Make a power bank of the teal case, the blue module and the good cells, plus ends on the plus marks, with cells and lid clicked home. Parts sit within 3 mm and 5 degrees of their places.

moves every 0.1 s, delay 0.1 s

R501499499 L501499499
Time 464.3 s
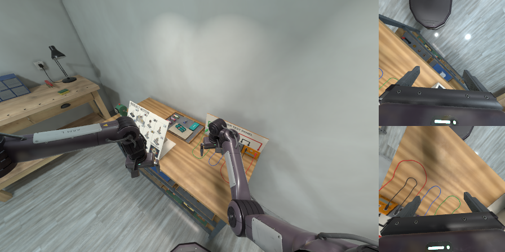C542 R535657360500600500400500491110e546617274 L450649328500600500400500491110e396553284 E495543

B500501498
B501505493
B501511486
B502516478
B503521471
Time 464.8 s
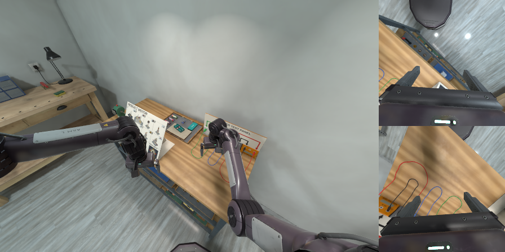C542 R535657360500600500400500491110e546617275 L449649328500600500400500491110e396553284 E495543

B504526465
B504531458
B505535452
B506539446
B507543441
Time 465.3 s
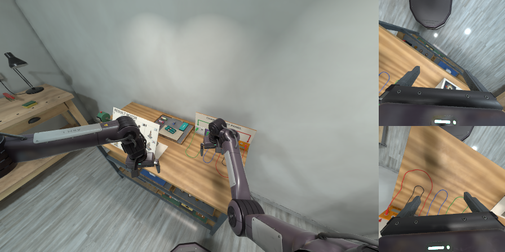C542 R535657360500600500400500491110e546617275 L450649328500600500400500491110e396553285 E495543

B507546436
B508549432
B509552428
B510555425
B510557422
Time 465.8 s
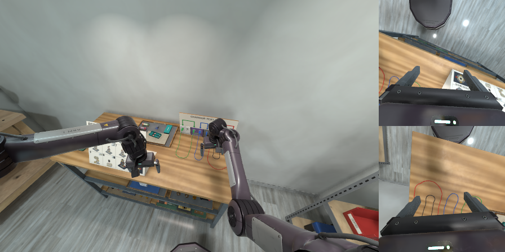C542 R535657361500600500400500491110e547617276 L450649328500600500400500491110e397553282 E495543

B510558420
B511559419
B511560418
B511560417
B511559417
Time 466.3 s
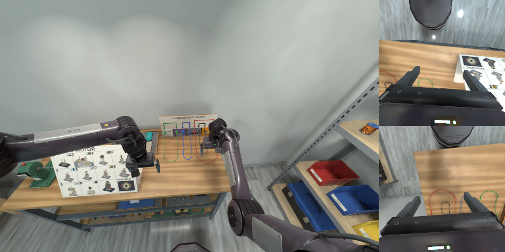C542 R535657361500600500400500491110e548617277 L450649328500600500400500491110e398553282 E495543

B511558419
B510558420
B509556423
B509554425
B509551429
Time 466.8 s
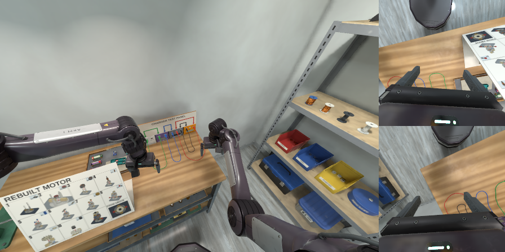C542 R535657360500600500400500491110e548617276 L450649328500600500400500491110e398553282 E495543

B508549433
B507545438
B507542442
B506538448
B505534454
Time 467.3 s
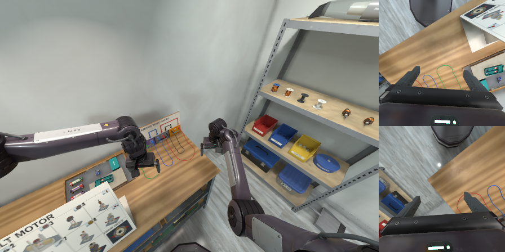C542 R535657360500600500400500491110e548617276 L450649328500600500400500491110e398553283 E495543

B504529460
B503524466
B502520473
B502515480
B502509487
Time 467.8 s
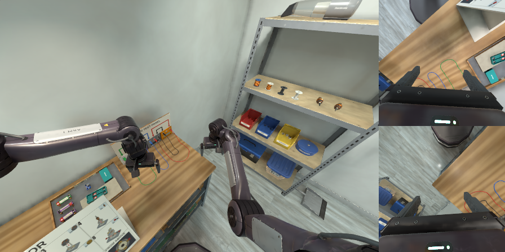C542 R535657360500600500400500491110e547617275 L450649328500600500400500491110e397553284 E495543

B501504494
hold
hold
R501499498
hold
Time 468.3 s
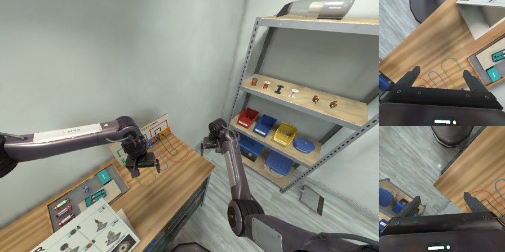C542 R535657360500600500400500491110e546617274 L450649328500600500400500491110e396553285 E495543

hold
hold
hold
hold
hold
R501502498e501502503 L501502499e502504502
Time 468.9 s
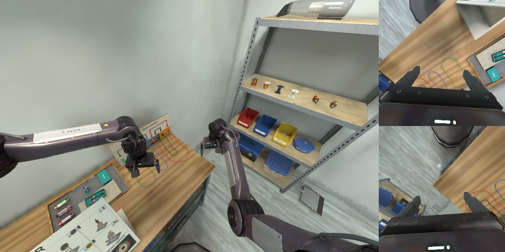C542 R535657360500600500400500491110e546617275 L450649328500600500400500491110e396553284 E495543

R501509498e501508503 L500509499e502510502
R500516499e502515503 L500516499e502517502
R500522500e503519503 L501522499e502522502
R501525499e503520503 L501525499e502524502
R501524498e502519503 L501523499e502523502
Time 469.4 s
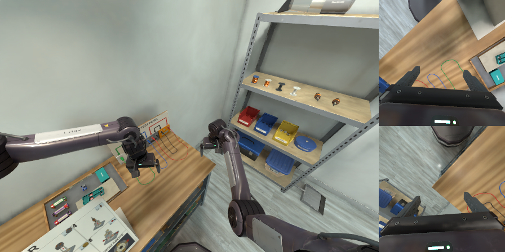C542 R535658360500600500400500491110e547616275 L450650328500600500400500491110e397553285 E495543

R501520498e502519503 L501520499e502521502
R500519499e502519503 L501519498e502521501
R501519499e501519504 L501519498e501521501
R501520499e501519504 L500519499e502521501
R500519499e501519503 L500519500e502521502
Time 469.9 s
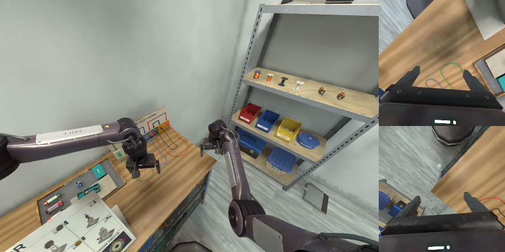C542 R535659360500600500400500491110e547616275 L450651328500600500400500491110e397553285 E495543

R500516499e500518503 L501516499e501519501
R501510499e498515504 L501510498e501515501
hold
hold
hold
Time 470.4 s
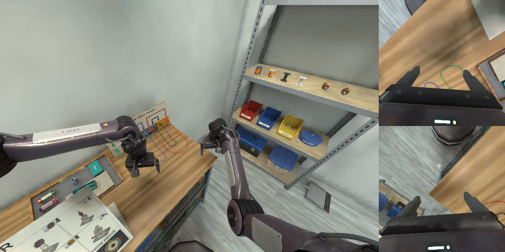C542 R535657360500600500400500491110e546617275 L450648328500600500400500491110e396553284 E495543

hold
hold
E505500
E523500
E553500
E587500
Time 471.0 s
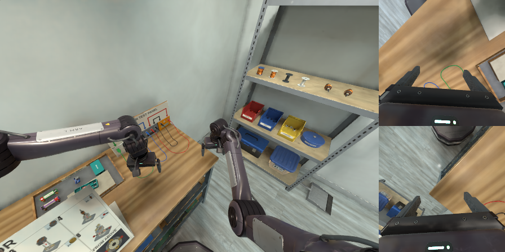C542 R539657359500600500400500494110e547617274 L452649329500600500400500494110e398553287 E497543

E615500
E633500
E639500
E631500
E610500
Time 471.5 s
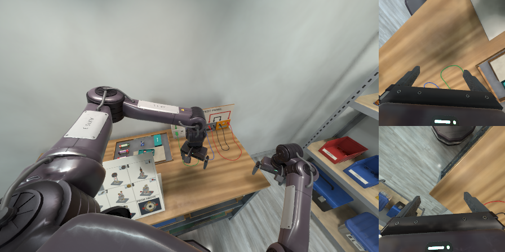C542 R605657317500600500414500551110e564617241 L516649340500600500414500551110e448553336 E531543

E579500
hold
hold
hold
hold
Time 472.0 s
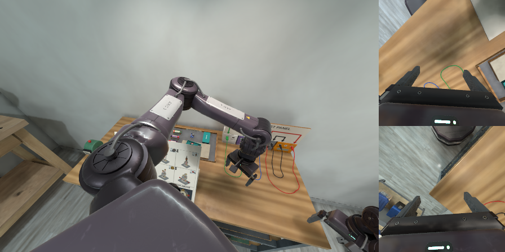C542 R631657268500600500442500582110e563617215 L560649325500600500442500582110e496553350 E555543

hold
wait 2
L494498512500504500500
L486498527500508500500
L477497541500512500500
L469496550501515500500
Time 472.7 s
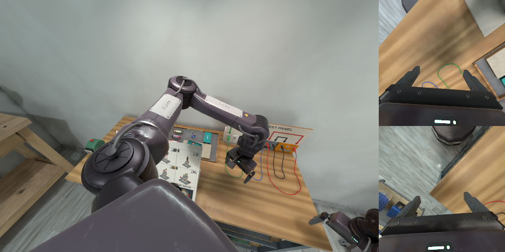C542 R631657268500600500442500582110e563617215 L557649331500600500447500585110e492553351 E555543

L464495553501516499500e461491505
L460495551500516500500
L458495549500517500500
L455496546500517500500
L454495544501517500500
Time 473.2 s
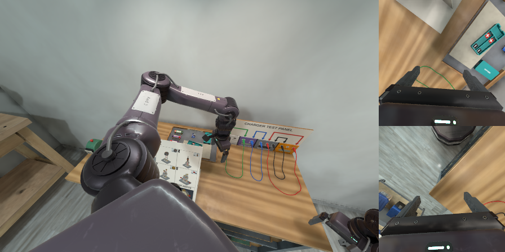C542 R631658267500600500442500582110e563617215 L538647359500600500475500597110e469550353 E555543

L452495543501517500500
L450496541501517501500
L450496540500517501500
L450496539500517500500
L453497536501516500500
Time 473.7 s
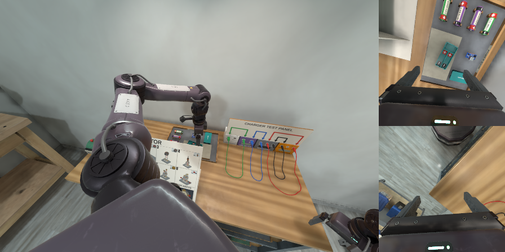C542 R632658267500600500442500582110e564617215 L512645383500600500507500600110e450551349 E555543

L462498528501512500500
L474498519501509500500
L487498509
L496498502
L500498499500500501500
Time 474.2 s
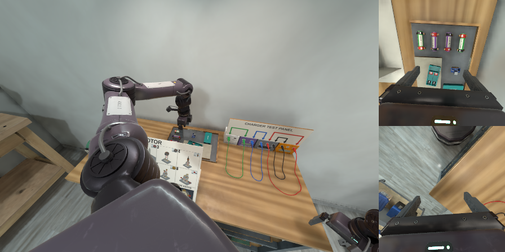C542 R632658267500600500442500582110e564617214 L494644397501600500527500596110e444552347 E555543

L500499498
hold
hold
hold
L500498497
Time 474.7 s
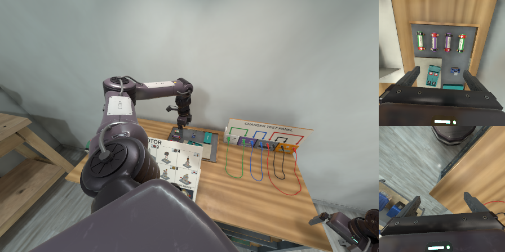C542 R632658267500600500442500582110e564617215 L494644397500600500527500596110e444552347 E555543

hold
L500498497
L499498498
hold
hold
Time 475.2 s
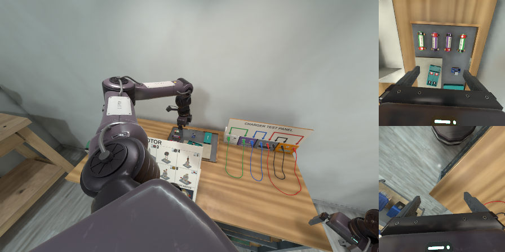C542 R632658267500600500442500582110e564617215 L494644396500600500527500596110e444552347 E555543

L506505503500500500460e513496505
L514511509500499500460e525495510
L524516515501498500460
L529520519501497500500
L527522518500498500500
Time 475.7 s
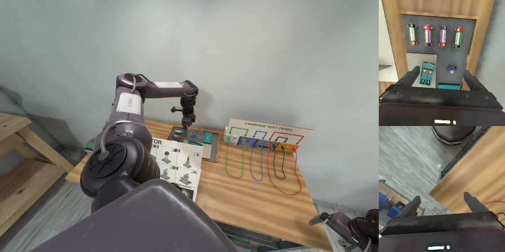C542 R632657267500600500442500582110e564617215 L501650402500600500525500597107e453551350 E555543

L522522514500498500460
R498499498 L514519509501499499460
L508515504501499499464
L503508501
hold
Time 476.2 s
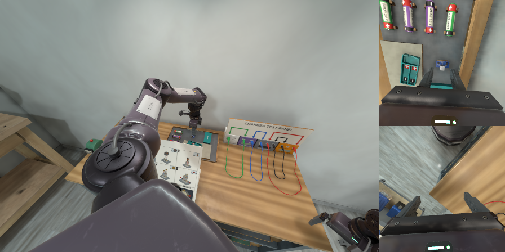C542 R631657267500600500442500582110e563617215 L510661408500600500522500598035e471556353 E555543

hold
hold
hold
L499503498500501500500
L500508498
L500511498500501500500
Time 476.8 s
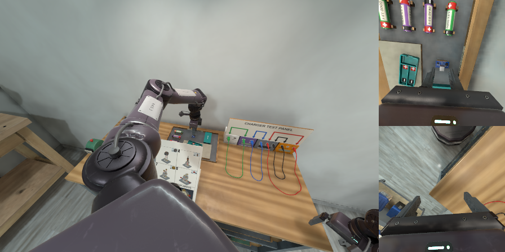C542 R631657267500600500442500582110e563617215 L510662409500600500522500597034e472557353 E555543

L499510499500501500466
L500507498
L500504498
hold
hold
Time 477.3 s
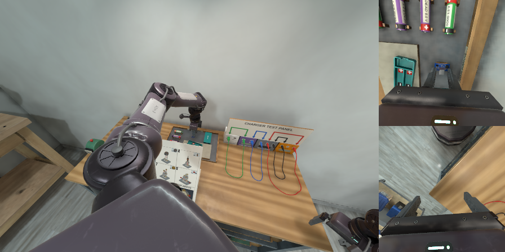C542 R631657267500600500442500582110e563617215 L511667409500600500523500597014e475560352 E555543

hold
hold
hold
L499487498
L499477497501502500500
L498478496500516500500
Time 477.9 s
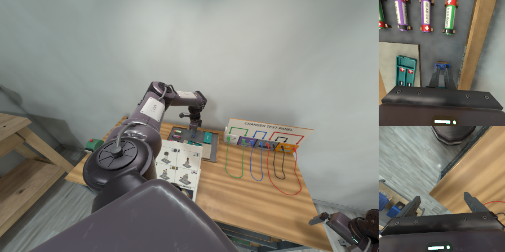C542 R631657267500600500442500582110e563617214 L510664409500600500524500597012e474559352 E555543

L497484494500531501500
L497487493500541500500
L496489492500545500500e492497499
L495491490500546500500e490499499
L494493488500546500500e490497500
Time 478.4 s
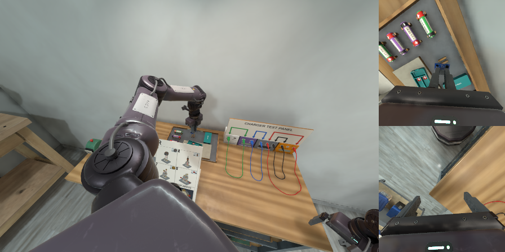C542 R631658267500600500442500582110e563617215 L509656406500600500579500562012e467554353 E555543

L494494488500547500500e491497500
L494496488500547500500e492499498
L494497488500547500500e492499499
L494498487500547500500
L494499487500546500500
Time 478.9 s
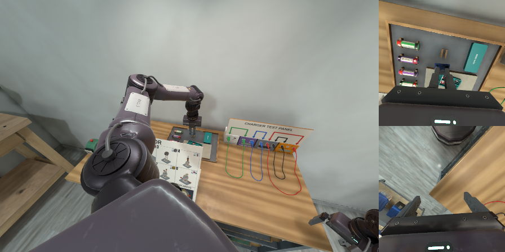C542 R632658267500600500442500582110e563617215 L506655400500600500597500477012e460552352 E555543

L494499487500546500500e491502499
L494500487500547500500e492503498
L493501488500547500500
L494501488500547500500
L494501488500547500500
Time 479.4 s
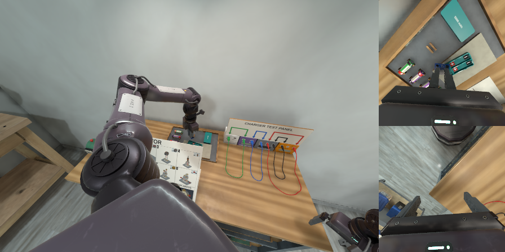C542 R632657267500600500442500582110e563617215 L503655393500600500536500407012e452552350 E555543

L495503488500547500500
L494505489500545500500
Re504499500 L496508491500537500500e497505499
L497509493500527500500
L498506496500515500500
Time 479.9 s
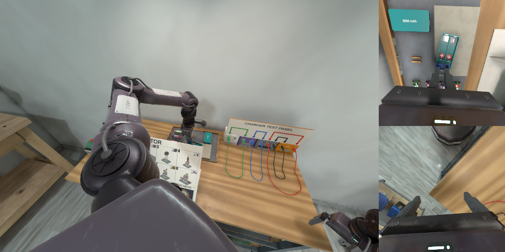C542 R632657267500600500442500582110e564617215 L500659389500600500467500406012e449553349 E555543

hold
L500499498500501500500
hold
hold
L499500498500500506500
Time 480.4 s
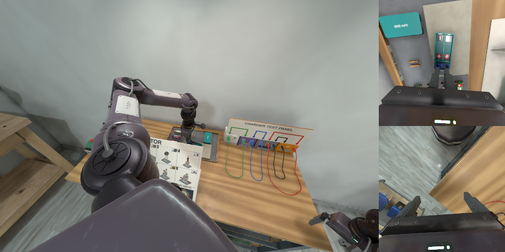C542 R632657267500600500442500582110e563617215 L500660389500600500459500409012e449553349 E555543

L499502497500500512500
L500502497500500511500
L501502498500500507500
L501501498500500504500
L502500499500500501500
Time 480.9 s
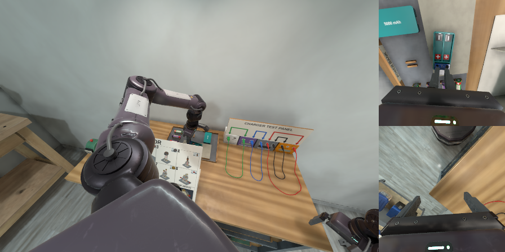C542 R631657267500600500442500582110e563617215 L500661388484599499459493409012e459553352 E555543

L501501500500500496500
L500502499501500492500
L499502498501500490500
L499501499501500489500
L499500499500500493500
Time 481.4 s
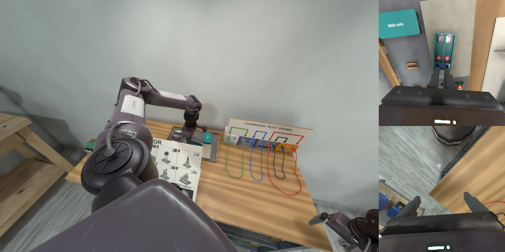C542 R631657267500600500442500582110e563617215 L501663388498600500459500409012e451554350 E555543

hold
L501500499
hold
hold
hold
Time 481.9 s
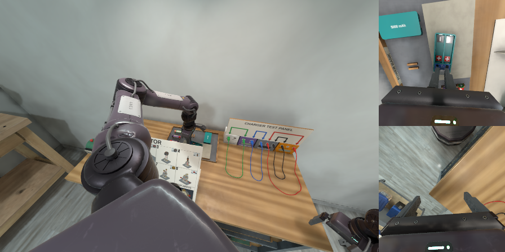C542 R632657267500600500442500582110e563617215 L501663388500600500459500409012e450554349 E555543

L499500498
L499501498500500500512
hold
hold
hold
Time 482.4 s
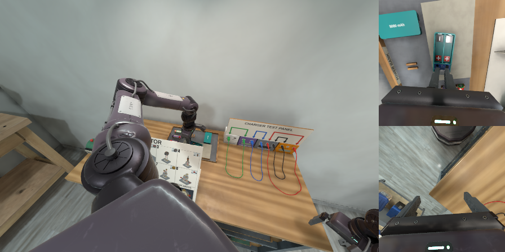C542 R632657267500600500442500582110e563617215 L501664388500600500459500409013e451554349 E555543

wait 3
L500499499
hold
hold
L498488498500491500500
L496477497500480500540
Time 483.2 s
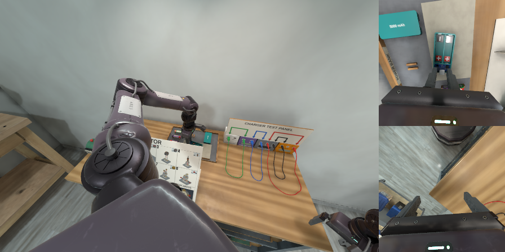C542 R632657267500600500442500582110e563617215 L501663388500600500460500408024e451554349 E555543

L488477495501468499540
L478484493500459500540
L471492492500455500540
L470497491500454500540
L469500490500453500540
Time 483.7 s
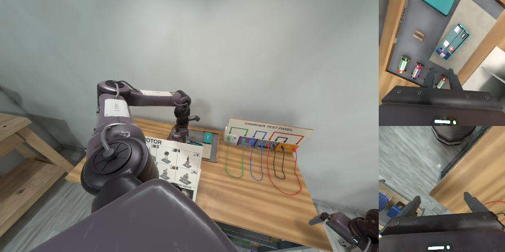C542 R632657267500600500442500582110e564617215 L489655385500600500537500407047e436554343 E555543

L470501490500453500534
L471504491500454500500
L473508491500456500500
L480514493500463500500e493503494
L488517496500472500500e500503499
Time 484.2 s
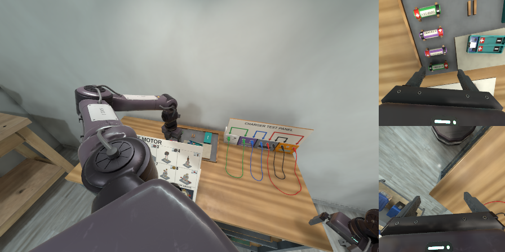C542 R632657267500600500442500582110e564617215 L475658381500600500591500459081e427555337 E555543

L495511498500485500500e503502501
L499503499500495500500
hold
L500498498
hold
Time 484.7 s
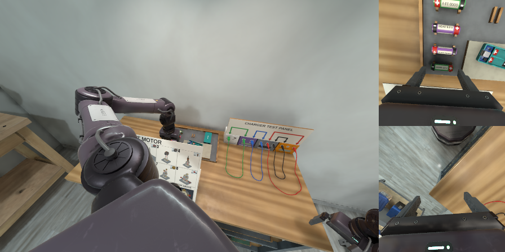C542 R632657267500600500442500582110e564617215 L473662381500600500598500478081e427555336 E555543

hold
L500504498
L500508497
L500510497
L500510498501501500460
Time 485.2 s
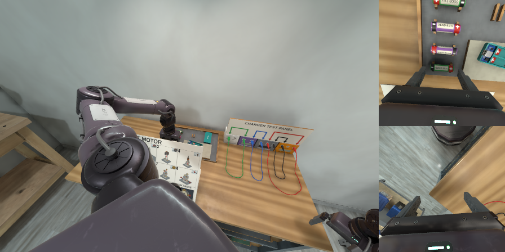C542 R632657267500600500442500582110e564617215 L473665380500600500597500478081e428555337 E555543

L499507499501501500460
L499503499500500500460
L500501499
L500500499
L499499498500500500460
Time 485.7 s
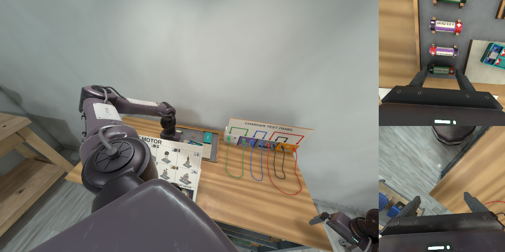C542 R632657267500600500442500582110e564617215 L474668381500600500597500477065e429555338 E555543

L499499498500500500490
L499499498500500500490
L499499498500500500490
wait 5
L500487498
L500476498500497500500
L505473499501483500500
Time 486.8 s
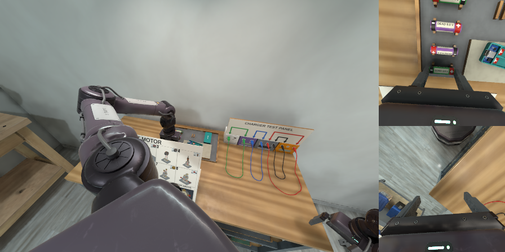C542 R632657267500600500442500582110e564617215 L473663380500600500598500479063e426555336 E555543

L509476499500468500500
L515482499500460500500
L519488499500456500500
L521493499500454500500
L522497499500454500500
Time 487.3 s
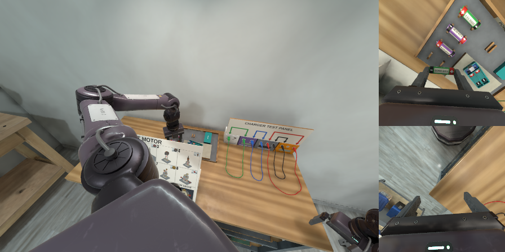C542 R632657267500600500442500582110e564617215 L481655381500600500590500543063e428555337 E555543

L522499498500454500500
L522499498500454499500
L522499498500454499500
L522498498500454500500
L522498498500454500500e520497511
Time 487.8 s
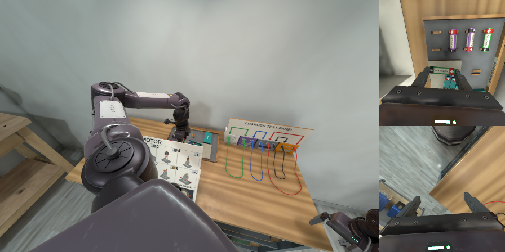C542 R632657267500600500442500582110e564617215 L494655380500600500517500599063e437554344 E555543

L522499498500454500500e521496511
L523499499500454500500e521497511
L522500499500454500500e522499509
L522500499500453499500e520500508
L520503498500455499500e520502507
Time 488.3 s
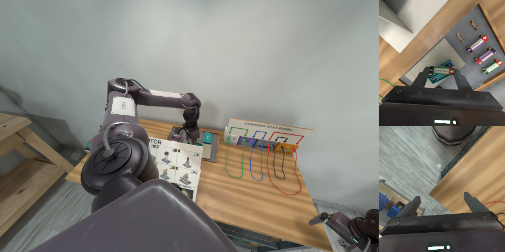C542 R632658267500600500442500582110e563617215 L505655381500600500442500581063e446554348 E555543

L517507498500462500500e521503507
L513510498500471500500e519503506
L507507498501484500500
hold
hold
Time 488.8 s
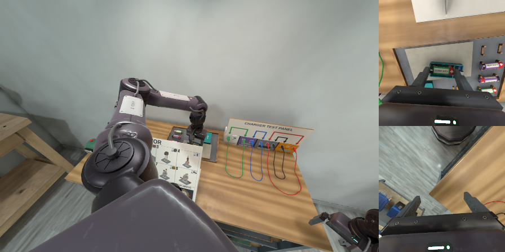C542 R631657267500600500442500582110e563617215 L512659380500600500409500541063e453554350 E555543

hold
L500499499500500500500
L500499499
L500501499
L499506499
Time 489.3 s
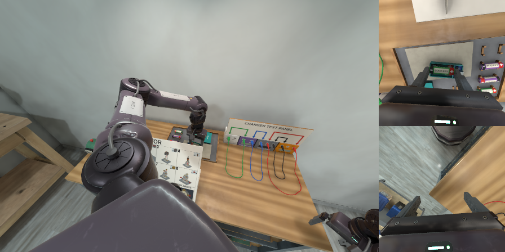C542 R631657267500600500442500582110e563617215 L512660380500600500409500541063e454555350 E555543

L499509499
L499508499
L500506499
L499505498
L500505498
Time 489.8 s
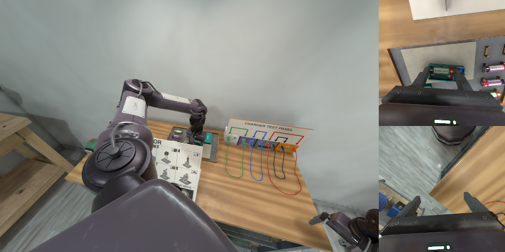C542 R632657267500600500442500582110e563617215 L512664381500600500409500541063e455556351 E555543

L500506499
L500508499
hold
L499506499
L499501499
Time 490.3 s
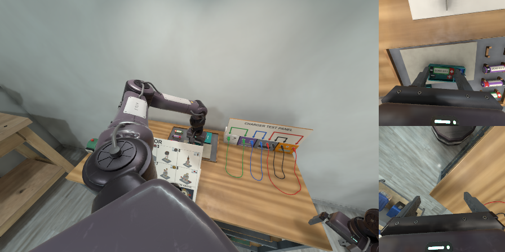C542 R632657268500600500442500582110e564617216 L513665382500600501409500541063e457556352 E555543

L499498499
L499495499
L499494498
hold
hold
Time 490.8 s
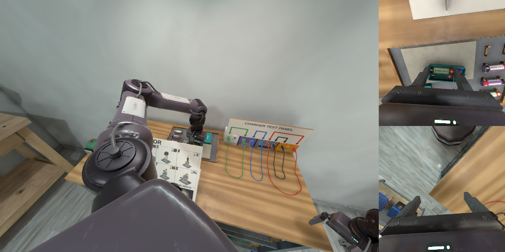C542 R632657267500600500442500582110e563617215 L512663381500600500409500541063e455556350 E555543

hold
hold
hold
hold
L499501498
